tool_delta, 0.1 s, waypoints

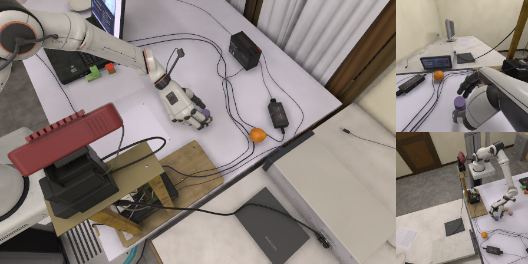R 28 798 504, 60 79 16, 26 -1 -97, 46, tips 21 33 176, 34 100 178, 9 100 177, -14 57 93, -31 56 83. Camera 860, 0 89 46, 100 0 0

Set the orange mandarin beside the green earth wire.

R513501484500500500531t500483500i500518500m500517500r500500501l501499502
